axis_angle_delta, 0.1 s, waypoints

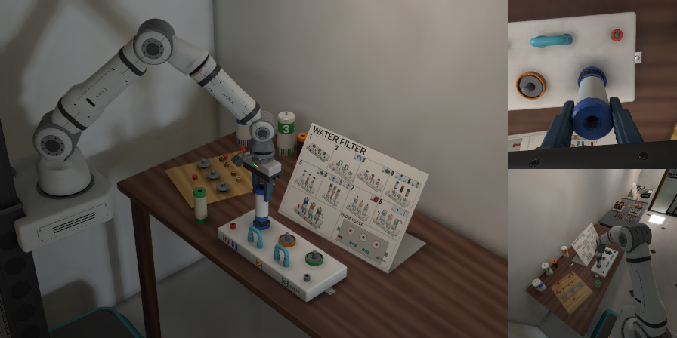R 512 -341 153, -1 0 -100, -10 100 0, 39. Base. Camera -562 -1768 1375, 50 68 -54, 81 -59 0

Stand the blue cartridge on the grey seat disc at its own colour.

position: 0.0 0.0 -1.6; rotation: -0.99 -0.02 -0.16 0.5; gripper: 0.0
base: -0.1 0.0 0.0
